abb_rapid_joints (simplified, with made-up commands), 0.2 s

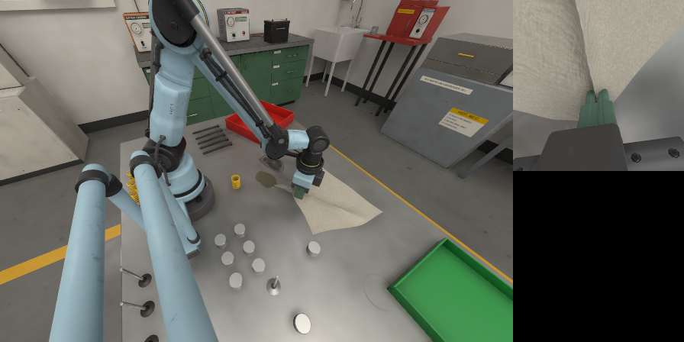R joints 26 26 146 0 90 31, 315 -154 14, 0 -1 -100, -83 -55 0, 3. Camera 38 -370 466, 33 60 -73, 88 -48 0
MoveAbsJ [25.9,26.1,145.8,-0.4,89.9,30.7], v10, fine, tool0;
g_MoveTo 2.6;

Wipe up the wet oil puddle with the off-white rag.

MoveAbsJ [22.1,19.9,150.8,-0.4,90.0,44.0], v300, fine, tool0;
g_MoveTo 0.7;
